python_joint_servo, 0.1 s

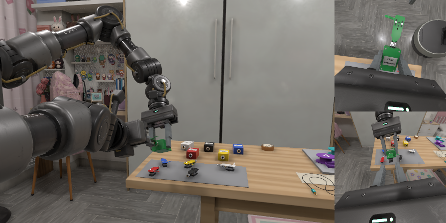R joints 77 1 -93 97 -16 -17 -115, 451 267 168, 12 93 -35, 96 -1 28, 27. L joints -37 125 -2 110 -3 30 -138, 471 395 124, 20 -59 -78, -95 6 -29, 40. Torso joints 638. Camera 674 -374 348, -23 96 -15, 97 23 0
right.servo_j([1.349, 0.009, -1.627, 1.695, -0.282, -0.302, -2.013])
right.gripper.move(0.027)
left.servo_j([-0.651, 2.178, -0.039, 1.922, -0.060, 0.528, -2.409])
left.gripper.move(0.040)
torso.move(0.638)

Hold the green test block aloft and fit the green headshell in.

right.servo_j([1.404, 0.065, -1.604, 1.620, -0.295, 0.115, -2.103])
right.gripper.move(0.025)
left.servo_j([-0.590, 2.169, -0.129, 1.886, -0.086, 0.541, -2.494])
left.gripper.move(0.030)
